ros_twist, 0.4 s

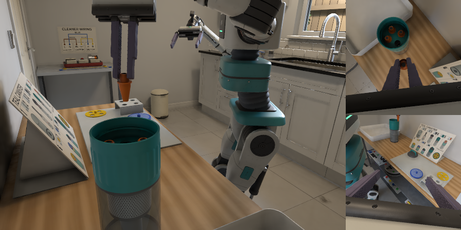R 314 -262 336, 19 85 -48, 97 -24 -4, 128. L 409 595 335, -1 34 -94, 100 2 -1, 18. Camera 261 1101 429, 8 -94 -34, -100 -9 1

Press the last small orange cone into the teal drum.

right_twist: {linear: {x: 0.000, y: 0.000, z: 0.000}, angular: {x: 0.00, y: 0.00, z: 0.00}}
right_gripper: {position: 0.128}
left_twist: {linear: {x: -0.049, y: 0.186, z: 0.006}, angular: {x: 0.01, y: -0.02, z: 0.54}}
left_gripper: {position: 0.000}
